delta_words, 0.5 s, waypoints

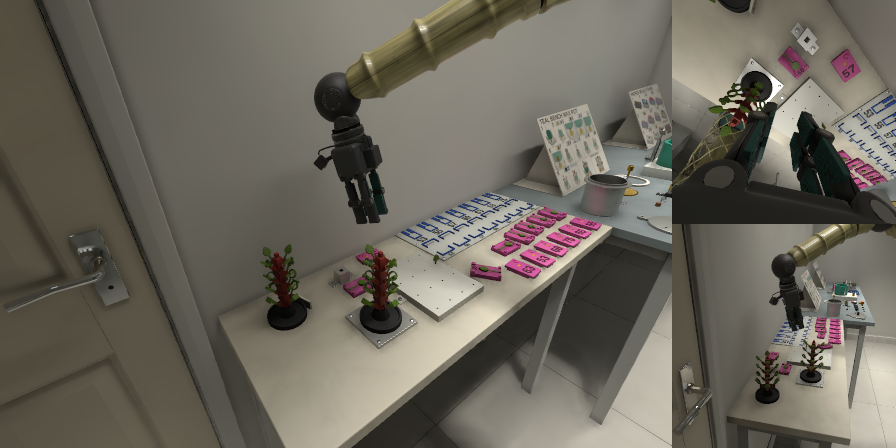R 53 286 603, 24 97 -10, 50 -3 87, 30. Camera 506, -3 46 89, 100 7 0

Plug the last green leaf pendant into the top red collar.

R right 67 down 24 away 38 tipnear 1 ccw 59 tipleft 14
